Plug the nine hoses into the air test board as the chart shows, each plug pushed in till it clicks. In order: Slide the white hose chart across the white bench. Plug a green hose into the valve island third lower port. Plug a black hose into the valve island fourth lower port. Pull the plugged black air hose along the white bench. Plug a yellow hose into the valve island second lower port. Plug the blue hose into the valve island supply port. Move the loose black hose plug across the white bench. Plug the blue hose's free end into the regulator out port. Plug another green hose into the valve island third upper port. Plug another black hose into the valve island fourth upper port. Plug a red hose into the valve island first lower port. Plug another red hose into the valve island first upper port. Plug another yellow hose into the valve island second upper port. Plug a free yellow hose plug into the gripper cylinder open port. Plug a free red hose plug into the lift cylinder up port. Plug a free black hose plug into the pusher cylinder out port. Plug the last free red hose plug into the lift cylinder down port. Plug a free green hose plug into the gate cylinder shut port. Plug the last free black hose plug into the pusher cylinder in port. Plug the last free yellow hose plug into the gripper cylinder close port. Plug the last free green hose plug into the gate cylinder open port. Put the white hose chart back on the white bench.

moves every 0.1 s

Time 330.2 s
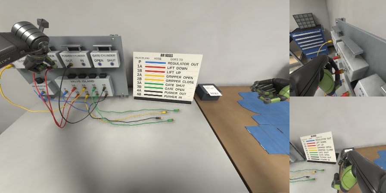C541 R608566325422561514517500598015t517525606i517568607m506543574r490540566l479539559e634564224 L385559370499587550600500502000t516464606i518444608m507455563r489457556l478458551e384536277

L504497508
L505498510
L506498511
L506498514
L507498515
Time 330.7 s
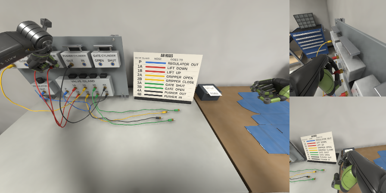C541 R608566325422561514517500598015t517525606i517568607m506543574r490540566l479539559e634564225 L386559373499587550600500503000t515463605i518443609m507455563r489457556l478458551e386536281

Lt506479486
L506499511
hold
hold
hold
L505500506
